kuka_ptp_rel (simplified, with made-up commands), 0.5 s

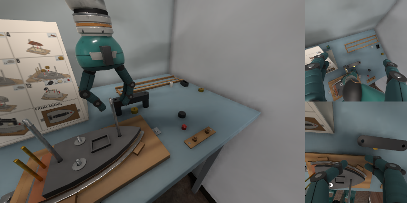R joints 123 20 -114 85 -59 55 -46, 437 59 83, 0 0 -100, 49 -87 0, 40, tips 0 -29 145, 12 28 147, -12 28 146. L joints 119 55 -69 93 -87 86 -22, 536 63 403, 48 -16 -86, -4 -99 16, 126, tips 0 75 145, 12 -74 147, -12 -74 147. Torso joints 472. Base. Head -8 32. Camera 196 -12 226, 84 -12 -53, -14 -99 0

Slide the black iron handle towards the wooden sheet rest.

R: PTP_REL {A1 2.79, A2 -0.62, A3 -5.11, A4 -3.44, A5 7.56, A6 -1.47, A7 24.82}
L: PTP_REL {A1 0.14, A2 0.01, A3 0.05, A4 -0.03, A5 0.01, A6 0.08, A7 0.00}
